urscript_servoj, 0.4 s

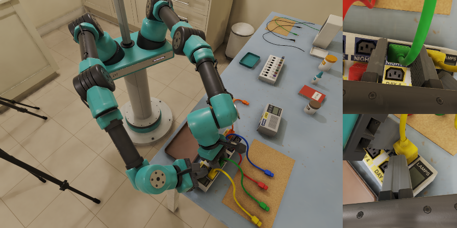R joints 8 75 44 -128 -62 -112, 894 -102 889, 23 87 -43, 97 -25 1, 0. L joints -15 80 23 138 -60 46, 894 -27 893, 49 18 -85, 33 -94 -1, 35. Camera 1037 -310 1554, -51 30 -81, 51 86 0
servoj([0.1326, 1.3151, 0.7665, -2.2351, -1.0873, -1.9599]) # right
rq_move(255) # right
servoj([-0.2690, 1.4011, 0.3999, 2.4053, -1.0399, 0.7965]) # left
rq_move(161) # left

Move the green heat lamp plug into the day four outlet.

servoj([0.1354, 1.3418, 0.7542, -2.2636, -1.0783, -1.9456]) # right
rq_move(254) # right
servoj([-0.2665, 1.4061, 0.3957, 2.4108, -1.0345, 0.7959]) # left
rq_move(255) # left
